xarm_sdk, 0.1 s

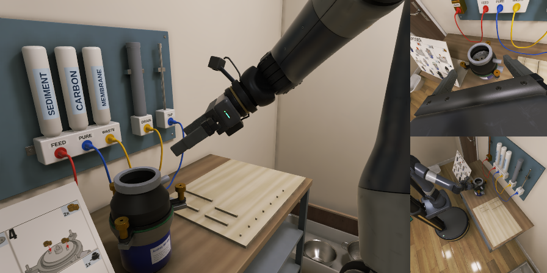R 446 -125 305, 69 44 -57, 54 -84 1, 110. Base. Camera 102 226 457, 61 -74 -29, -78 -63 -4
arm.set_servo_cartesian([446.3, -124.7, 304.7, 179.4, -55.3, 33.3])
arm.set_gripper_position(850)
base.move(0.0, 0.0, 0.0)

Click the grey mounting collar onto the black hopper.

arm.set_servo_cartesian([435.5, -132.2, 311.2, 180.0, -54.9, 32.9])
base.move(0.0, -0.1, 0.0)
